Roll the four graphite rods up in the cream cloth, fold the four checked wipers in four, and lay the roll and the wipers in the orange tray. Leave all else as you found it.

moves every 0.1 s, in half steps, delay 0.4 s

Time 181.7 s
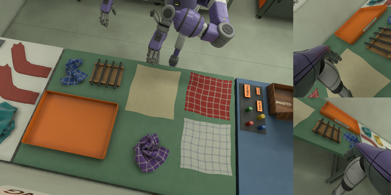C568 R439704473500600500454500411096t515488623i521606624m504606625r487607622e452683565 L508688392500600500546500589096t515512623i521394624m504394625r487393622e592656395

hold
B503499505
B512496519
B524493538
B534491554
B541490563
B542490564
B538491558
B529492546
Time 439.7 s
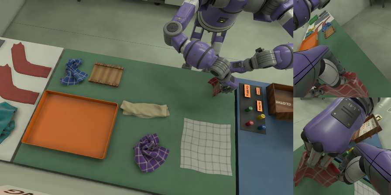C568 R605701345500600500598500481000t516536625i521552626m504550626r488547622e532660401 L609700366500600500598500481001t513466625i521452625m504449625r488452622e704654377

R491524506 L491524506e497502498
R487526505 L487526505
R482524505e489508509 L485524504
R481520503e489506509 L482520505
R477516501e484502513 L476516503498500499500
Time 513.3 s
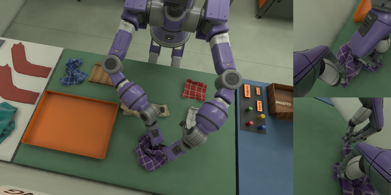C568 R513734280497600497541499409000t514542625i521553626m504547625r487547622e457672359 L528724262500600500582500558000t515464625i522450626m504449626r487453622e591663334

R491478509 L505486503500492500500e513480499
R488476511501496498500 L507486505500492500500
R484474513501496498500 L508484506500490500500
R482474515504494498500 L510484507500488500500
R477474516504494498500 L511482508500486500500
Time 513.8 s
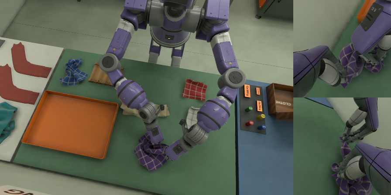C568 R512729282497600498541499409000t514542625i521553626m504547625r487547622e453670360 L529721263500600500578500563000t515464625i522450626m504449626r487453622e594660334

R476472517502494497500 L513482509500486500500
R476472517501494498500 L511480508500486500500
R477474516501494498500 L510484507501488498500
R485482511503494500500 L508488506501492498500
R491492506
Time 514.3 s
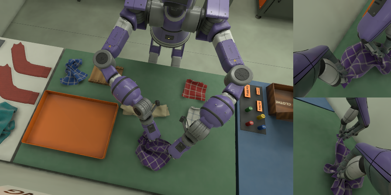C568 R507722286499600499546500411000t514542625i521553626m504547625r487547622e446666363 L532716265500600499571500571000t515464625i522450626m504449626r487453622e600655335

L502498501
hold
hold
hold
R496488502e493488503 L502488504499496502500
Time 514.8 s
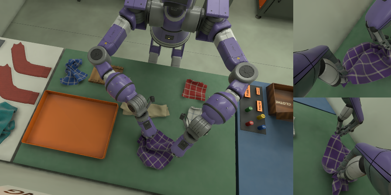C568 R504718288500600500549500413000t514542625i521553626m504547625r487547622e442664365 L534714266501600500566500575000t515464625i522450626m504449626r487453622e602652335

R489472502500498500500e487478505 L505476506500494503500
R481454503498494499500 L509462511502490501500
R479446505501492498500 L513454516502488501500
R478438504501494498500 L512446518500488500500e524460512
R479438505500494500500 L513448519500488500500
R479438505500494500500 L511446522500488500500
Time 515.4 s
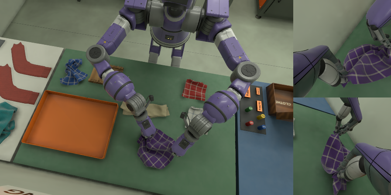C568 R501711289500600500551500414000t514542625i521553626m504547625r487547622e440661366 L535708268500600500562500579000t515464625i522450626m504449626r487453622e605650336

R481444506502492501500 L512450525502486501500
R483440503500492500500 L510444524500488500500
R485440504500494500500 L509444526501488498500
R486438510502494501500 L508444527503488500500
R489434516502492501500 L508438530504488498500e514464515
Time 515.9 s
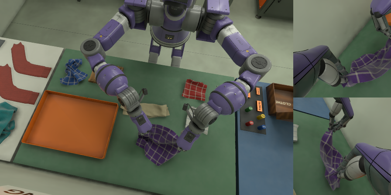C568 R496697290500600500556500417000t514542625i521553626m504547625r487547622e436654368 L538695273499600500554501584000t515464625i522450626m504449626r487453622e611641339

R491434520502492501500 L510438534504488498500e510460514
R493438524503492502500e493468507 L509440536504488498500e510464514
R493442527503494502500e494466508 L509444536506488499500e509466516
R498448528503494502500 L509448536506490499500e510472514
R499460529502494501500 L509462540505492496500e508476513
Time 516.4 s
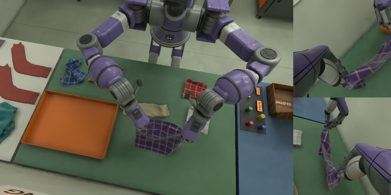C568 R493679294500600501562501421000t514542625i521553626m504547625r487547622e434648370 L541679281500600502543498590000t515464625i522450626m504449626r487453622e615633342

R501466530502494501500 L507470542504492498500
R502476536 L508476545504492498500
R506478541502496501500 L510478546503492500500
R508482547502494501500 L511482551503494500500
R509484553 L511484554503494500500
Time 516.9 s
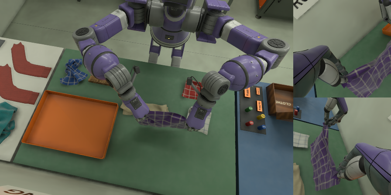C568 R492668302498600503566503425000t514542625i521553626m504547625r487547622e432641372 L543668292501600505535495594000t515463625i522450626m504449626r487453622e618626346

R510486558502496501500 L512486557504494498500
R509490560 L510488556504494498500e516484519
R508494552 L508494547
R508496537503498500500 L506498536
R505500521 L503500519
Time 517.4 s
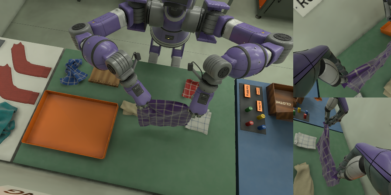C568 R494663315497600503568505427000t514542625i521553626m504547625r487547622e428639377 L546663306502600507529492595000t515463625i522450626m504449626r487453622e623623350

R503500507
hold
hold
hold
hold
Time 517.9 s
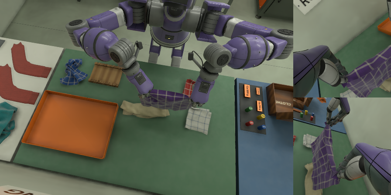C568 R495663322497600504569505428000t514542625i521553626m504547625r487547622e425639380 L547663312502600508528492596000t515463625i522450626m504449626r487453622e625622353

L500500500500498500500
hold
hold
hold
hold
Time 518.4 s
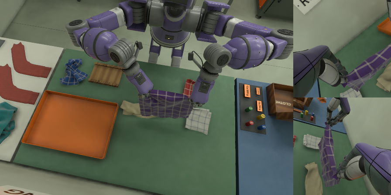C568 R495663322497600504569505428000t514542625i521553626m504547625r487547622e425639380 L547663312502600508527491596000t515463625i522450626m504449626r487453622e625622353

hold
hold
hold
hold
hold
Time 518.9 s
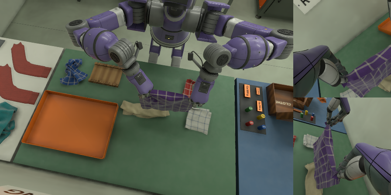C568 R495663322497600504569505428000t514542625i521553626m504547625r487547622e425639380 L547663312502600508527492596000t515463625i522450626m504449626r487453622e625622353

hold
hold
hold
hold
hold
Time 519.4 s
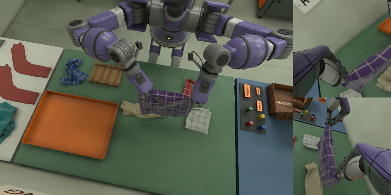C568 R495663322497600504569505428000t514542625i521553626m504547625r487547622e425639380 L547663312502600508527492596000t515463625i522450626m504449626r487453622e625622353

hold
hold
hold
hold
hold
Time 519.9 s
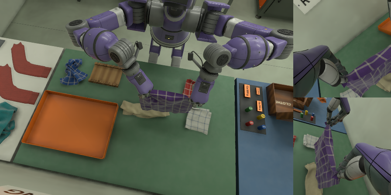C568 R495663322497600504569505428000t514542625i521553626m504547625r487547622e425639380 L547663312502600508527492596000t515463625i522450626m504449626r487453622e625622353

hold
R499500502500506500500 L502502501
R498502503500514500500 L500502503
R498504506500524500500e496486509 L501504506
R498504506500530500500 L503504507500498500500
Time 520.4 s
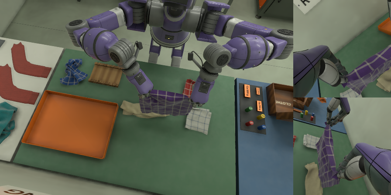C568 R495663322497600504569505428000t514542625i521553626m504547625r487547622e425639380 L547663312502600508527492596000t515463625i522450626m504449626r487453622e625622353

R497504508500534500500 L503504507
R497506508502534501500 L503506507
R497506508502534501500 L503504507500498500500
R499504509502534501500 L503504507
R499504509500534500500 L503504507500498500500
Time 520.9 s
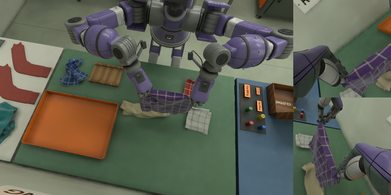C568 R495664323498600505552505415000t514542625i521553626m504547625r487547622e424637382 L547664313502600508526492596000t515463625i522450626m504449626r487453622e626622353

R498504506500532500500 L503506507500498500500
R497504505502526501500 L501504506
R498502503502520501500 L502502504
hold
L500500500500498500500
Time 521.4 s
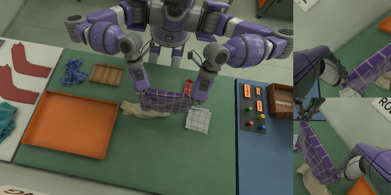C568 R494665325500600507522506403000t515542625i521553626m504547625r487547622e425634382 L548665315502600508525492597000t515463625i522450626m504449626r487453622e627622354

hold
hold
hold
hold
hold
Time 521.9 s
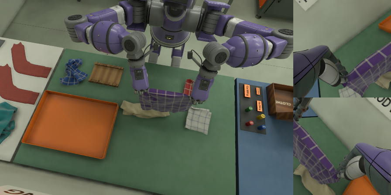C568 R494665326500600507516507401000t515542625i521553626m504547625r487547622e425634382 L548665315502600508524492597000t515463625i522450626m504449626r487453622e627622354

hold
hold
hold
hold
hold
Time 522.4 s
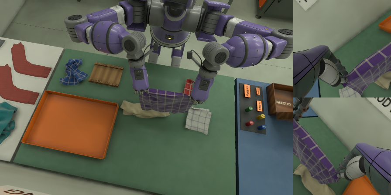C568 R494665326500600507516507402000t515542625i521553626m504547625r487547622e425634382 L548665315502600508524492597000t515463625i522450626m504449626r487453622e627622354

hold
R497508498 L497508498
R493516495500498500500 L495516494
R490526490500496500500 L491526489
R487530484500496500500e494510505 L489530485497500500500
R486530478 L489530480
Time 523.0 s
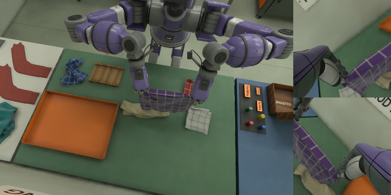C568 R494666326500600507516507402000t515542625i521553626m504547625r487547622e425634382 L548666315502600508524492597000t515463625i522450626m504449626r487453622e627622354

R487526476500498500500 L489526478
R489522473 L489522473499500502500
R490518469497500500500 L490518469
R491514464 L492516465
R491514464 L492512463497500500500e485502490
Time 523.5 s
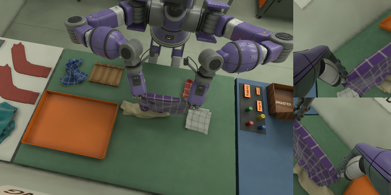C568 R491673321499600508519508402000t515542625i521553626m504547625r487547622e424637382 L545673310502600507524493597000t515463625i522450626m504449626r487453622e624625351

R490514462498500499500 L490512462e485502490
R492514463 L490512462e482504487
R491514464497500500500 L492516465e485510487
R492516465497500500500 L494518467497500500500e488510489
R493520468 L494520467e490510490
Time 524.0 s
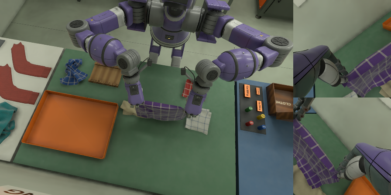C568 R489677312499600506519506402000t515542625i521553626m504547625r487547622e426640379 L543676302501600506524494597000t515463625i522450626m504449626r487453622e621627348

R495520469497500498500 L494520467497500500500
R493522468496500499500 L495522469497500500500
R493522468 L493524471497500500500
R495526469497500500500 L495524469497500500500
R495526469 L495524469497500500500
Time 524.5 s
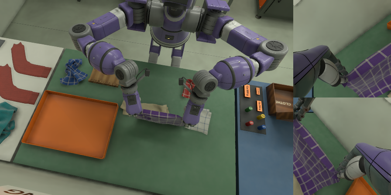C568 R487681304500600505519505402000t515542625i521553626m504547625r487547622e428643377 L541681293501600505524495597000t515463625i522450626m504449626r487453622e617629344

R493524471497500500500 L495524469497500500500
R493524471 L493524471497500500500
R493524471498500499500 L495524469497500500500
R495524469497500498500e509506491 L495524469
R495524469 L495524469497500500500
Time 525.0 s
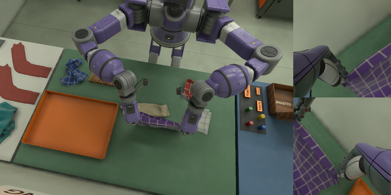C568 R485688295500600503519503402000t515542625i521553626m504547625r487547622e430647374 L539687285500600503524497597000t515463625i522450626m504449626r487453622e613633341

R493522471497500500500 L495524472e484510491
R495526472 L495524472e486510492
R493526471 L493524471e482510490
R493526471 L495526469497500500500e482510490
R493526471 L495526472
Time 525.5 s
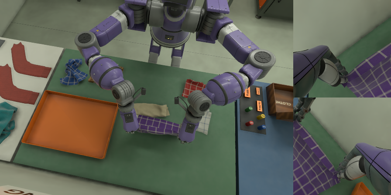C568 R484694288501600501519501402000t515542625i521553626m504547625r487547622e433649371 L538694277500600501524499597000t515463625i522450626m504449626r487453622e609637339

R496520475 L497520476
R497512483497500500500 L497512483
R497508493 L499508492
hold
L500500500
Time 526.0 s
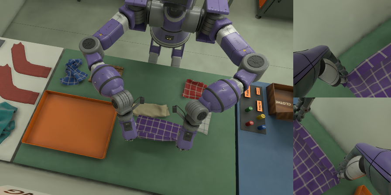C568 R482700280500600501519501402000t515542625i521553626m504547625r487547622e437653367 L536700269500600500524500597000t515463625i522450626m504449626r487453622e604640336

hold
hold
hold
R500500493 L499500492
R500500483500496500500 L499500484
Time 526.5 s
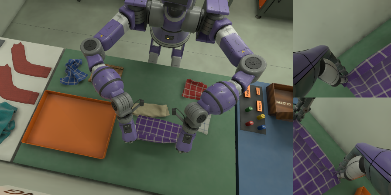C568 R482701279500600500519500402000t515542625i521553626m504547625r487547622e437653367 L536701269500600500524500597000t515463625i522450626m504449626r487453622e603640336

R501502481500494500500 L498504482
R500506486500492500500 L499506484
R503516492500490500500 L500516493
R506526499500488500500 L503526500
R505536503500486500500 L506534502
R505536506500486500500 L506534502
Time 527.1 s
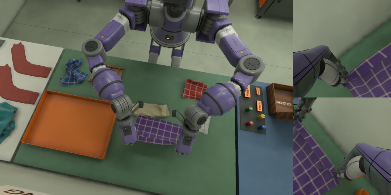C568 R482702276500600500522500402000t515542625i521553626m504547625r487547622e440654365 L536701266500600500524500597000t515463625i522450626m504449626r487453622e601641335

R507530507498486499500 L505532506
R508524510498484499500 L506526509
R509518516500482500500 L509518516497500500500
R511514522500482500500 L511514522496500502500
R512512528500482500500e488500511 L512512528493500503500
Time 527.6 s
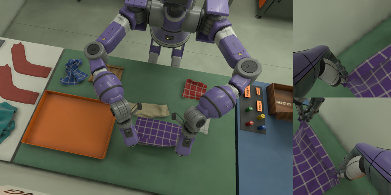C568 R483709277500600500533500406000t515542625i521553626m504547625r487547622e440659366 L537709266500600500524500597000t515463625i522450626m504449626r487453622e602645335

R513512531500482500500 L510512531493500503500
R511512530501484498500 L509512529494500501500
R509516529501484498500 L509516529497500500500
R507512525500486500500 L509514526497500500500
R509514526500486500500 L508514527497500500500
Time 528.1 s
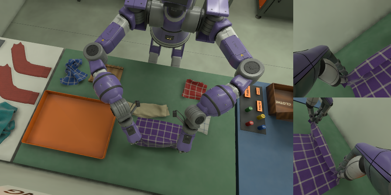C568 R486713282500600500547500412000t515542625i521553626m504547625r487547622e437660368 L539713271499600496524504597000t515463625i522450626m504449626r487453622e608647337

R509514526500486500500 L506514526496500502500e517502507
R507516525500486500500 L507516525496500502500
R507516525501486498500 L506516523496500499500
R508516523501486498500 L506518523496500499500
R507518522502486501500 L506520523496500502500
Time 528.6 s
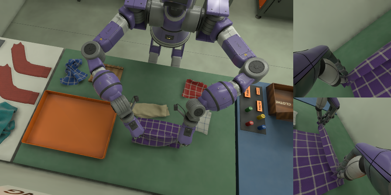C568 R488717289501600500559499419000t514542625i521553626m504547625r487547622e434663371 L541717278498600493524508597000t515463625i522450626m504449626r487453622e614649339

R507520522502484501500 L505520521496500502500
R507522522500484500500 L505522521496500502500
R505524521500484500500 L503524519494500501500
R503524519500486500500 L503524519
R503524517500486500500 L503524517497500500500
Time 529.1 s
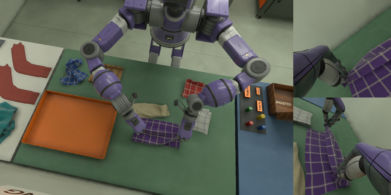C568 R491722296500600500570500428000t514542625i521553626m504547625r487547622e432666373 L543722284496599488524512596000t515463625i522450626m504449626r487453622e617652341

R503526517500486500500e499508504 L504524515497500500500
R504526515500486500500e500508503 L502524514
R505526513500486500500e503510502 L502526511
R505528513500486500500 L502526511497500500500
R503522510500488500500 L501520508
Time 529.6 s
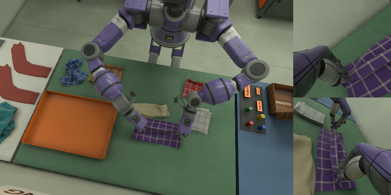C568 R492728301500600500579500439000t514542625i521553626m504547625r487547622e432669375 L544728289496599484524516596000t515463625i522450626m504449626r487453622e619657343

R503516507500492500500 L503516507
R502508504
hold
hold
L500502500
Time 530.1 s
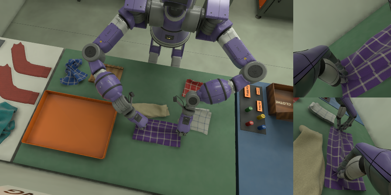C568 R492734303500600500585500447000t514542625i521553626m504547625r487547622e433672376 L544733291495598483524518596000t515463625i522450626m504449626r487453622e619660343

hold
R499500502500498500500 L500502503
R499500504 L501500506
R500500507 L503500510
R499500509500498500500 L504502515
R499500512 L506502516
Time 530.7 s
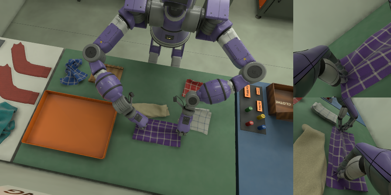C568 R493734304500600500586500448000t514542625i521553626m504547625r487547622e433672376 L545734292495598483523518596000t515463625i522450626m504449626r487453622e620660343

R499500512500496500500 L506502516e506494502
R499502512 L504500515e506494502
R499502509 L504500515
R500500507500498500500 L504502512
R500500507 L504502508
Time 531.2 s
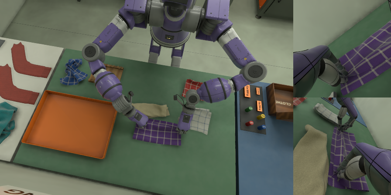C568 R493734306500600500587500450000t514542625i521553626m504547625r487547622e431672377 L546734295495598483524518596000t515463625i522450626m504449626r487453622e621660344

L502500504
L500500503
hold
hold
R500498500 L500496500
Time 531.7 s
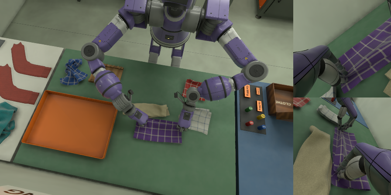C568 R493734308500600500587500451000t514542625i521553626m504547625r487547622e430673378 L546734298495598483523518596000t515463625i522450626m504449626r487453622e623661345

R502496501 L499492502503500500500
R502494501 L499488502506500499500
R500494503 L499490502507500497500
R500496500 L500496497507500497500
R500500497 L499502492507500497500
R499504494 L498506489508500499500
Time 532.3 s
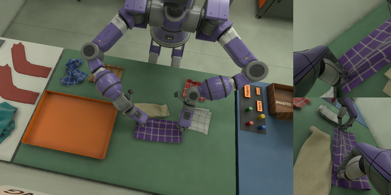C568 R493734308500600500587500451000t514542625i521553626m504547625r487547622e430672378 L546733298496599485523516596000t515463625i522450626m504450626r487453622e623660345

R498506496 L498508489508500499500
R500506497 L498510489508500499500
R500506497 L498510489508500499500
R500506497 L499508492507500497500
R500504497 L500506493504500498500
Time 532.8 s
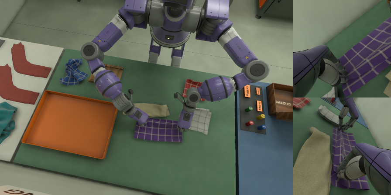C568 R493734308500600500587500451000t514542625i521553626m504547625r487547622e430672378 L546733297497600491524509597000t515463625i522450626m504450626r487453622e621658344

hold
hold
hold
Rt501509497i499494498m500500499r500502500 L499500502t501491497i499505498m500502499r500498500
R497498500t501499499i500502499m500508501r500508500 L500498503t500499499i499496500m499494500r500492500
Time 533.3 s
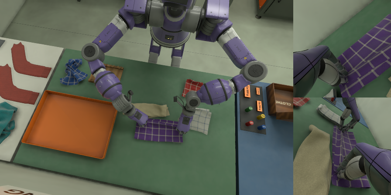C568 R492735307500600500587500451000t514542625i521553626m504547625r487547622e431673378 L546735295499600496524504597000t515463625i522450626m504450626r487453622e619658342

R496498502t501488500i500513501m500515501r500517500 L502498504t500507499i500487500m499486500r499480502
R496496502t501484500i500513500m500517501r500517500 L502498504t500511500i500484501m500485500r500486500
R496498502i499511499m500514499 L499498504i500486500m500489500r501492499
R496498502i500504499m500508500r500506500 L499498504r501495499
R496498502m500503500 L500498503i500498499
R496498502 L502498504
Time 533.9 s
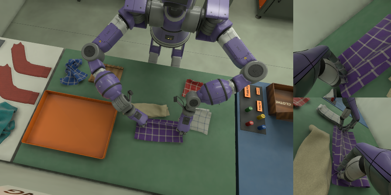C568 R492735307500600500587500451014t515533625i521563627m504560626r487562622e430673378 L546735296499600496524504597015t515468624i521439626m504438625r487437623e619658343

R496498502 L502498504
R496498502 L500498503
R497498500 L500498503
R497498500 L500498503
L500498503
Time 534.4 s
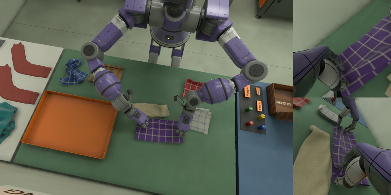C568 R491734308500600500587500451026t515526625i521568625m504568625r487567622e430673379 L546734297499600496524504597027t515474624i521433625m504433625r488432622e620657343

hold
hold
R500500500
Rt500501500
R500496500t500495500i500505500m500505500r500506500 L500496500t500506500i500494500m500494500r500494500e497490498
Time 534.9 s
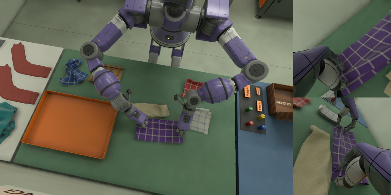C568 R490734308500600500587500451027t515526625i521568625m504568625r487567622e429672379 L546734297499600496524504597027t515474625i521433625m504433625r488432622e620657343

R499488502t500490500i500511500m500511500r500511500 L500490500502502501500t500511500i500489500m500489500r500489500
R497480500500498500500t500490500 L500480500503504500500
R498474499500496500500 L503476500503506500500
R500470497500496500500 L500470500503508500500
R500472497502496501500 L500472500503510500500
R500476497502496501500 L498474499500512500500
R501478496500494500500e502488494 L500478500500514500500
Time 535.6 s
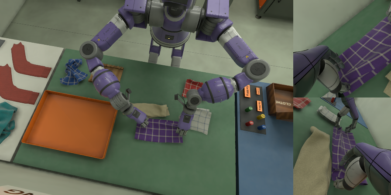C568 R490731308500600500588500452046t515517625i521578626m504578625r487578622e429671379 L546731297499600498526503597046t515484625i521423625m504422625r488422622e621654343

R501480491500492500500e504486491 L498478499501518498500
R502482487500492500500 L497478500503524500500
R501484481500492500500 L497480500502528501500
R503482478500490500500 L496480502500532500500
R506486477500490500500 L493482503501536498500e500474503
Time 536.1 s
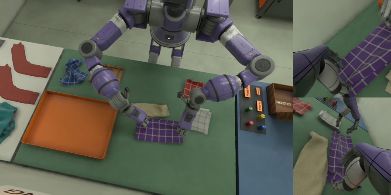C568 R490724307500600500590500457048t515516625i521578626m504578625r487578622e429668377 L546724297499600499538501593048t515485624i521422625m504422625r488421622e623650345

R506486475500490500500 L490484503501538498500
R507490473500490500500 L490486503500540500500
R507496476500490500500 L491494506503538500500
R509494477500490500500 L490492503502536501500
R510496478500490500500 L488496504500534500500
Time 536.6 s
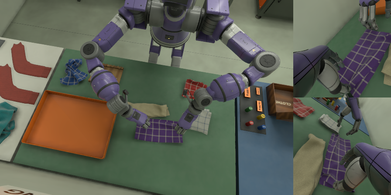C568 R491719301500600500593500465048t515516625i521578626m504578625r487578622e434666372 L544718298500600500563500577048t515485625i521422625m504422625r488421622e625644346

R517498480500490500500 L485498504500534500500
R520500478500490500500 L479498505500534500500
R523500477500490500500 L475500507499534502500
R527500479500490500500 L471502509500536500500
R529500479499492502500 L471500509500534500500
